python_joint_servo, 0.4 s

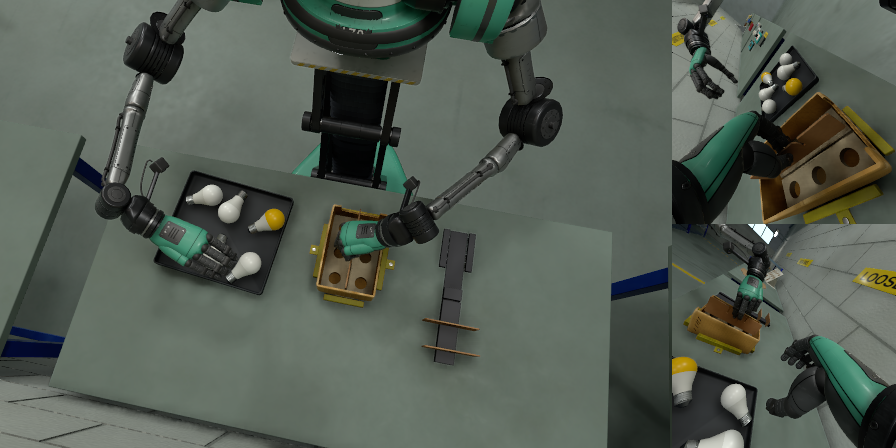R joints 26 42 -20 83 100 -72 -70, 492 -204 1030, 10 36 -93, 24 89 37, 64, tips 15 7 125, 21 86 126, 4 87 125, -12 87 122, -28 89 109. L joints 19 35 -37 105 65 -64 -58, 406 67 945, 21 -5 -98, -1 100 -5, 0, tips 15 -40 124, 24 -53 126, 6 -54 125, -11 -43 56, -22 -42 51. Torso joints 417. Base. Camera 651 85 1941, -28 -6 -96, -20 98 -1
right.servo_j([0.457, 0.728, -0.351, 1.450, 1.748, -1.262, -1.228])
right.gripper.move(0.064)
right.move_thumb(0.015, 0.007, 0.125)
right.move_index(0.021, 0.086, 0.126)
right.move_middle(0.004, 0.087, 0.125)
right.move_ring(-0.012, 0.087, 0.122)
right.move_little(-0.028, 0.089, 0.109)
left.servo_j([0.324, 0.611, -0.643, 1.836, 1.128, -1.120, -1.019])
left.gripper.move(0.000)
left.move_thumb(0.015, -0.040, 0.124)
left.move_index(0.024, -0.053, 0.126)
left.move_middle(0.006, -0.054, 0.125)
left.move_ring(-0.011, -0.043, 0.056)
left.move_little(-0.022, -0.042, 0.051)
torso.move(0.417)
base.move(0.000, 0.000, 0.000)

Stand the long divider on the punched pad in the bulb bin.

right.move_thumb(0.015, 0.007, 0.124)
right.move_little(-0.028, 0.090, 0.109)
left.servo_j([0.313, 0.607, -0.648, 1.816, 1.126, -1.100, -1.041])
left.move_thumb(0.016, -0.051, 0.120)
left.move_index(0.022, -0.047, 0.123)
left.move_middle(0.005, -0.048, 0.122)
left.move_ring(-0.011, -0.044, 0.055)
